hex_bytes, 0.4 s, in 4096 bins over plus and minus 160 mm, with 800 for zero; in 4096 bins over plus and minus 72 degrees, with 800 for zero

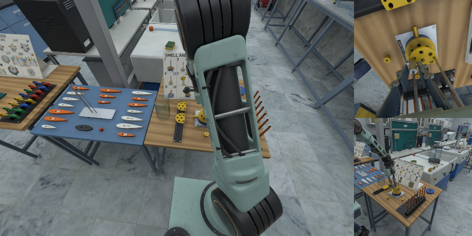R 172 591 467, 34 94 -4, 12 1 99, 26. Base. Camera 704, 0 81 59, 100 0 0

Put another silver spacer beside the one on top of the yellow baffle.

7EC8007CB800800800CA8800800800
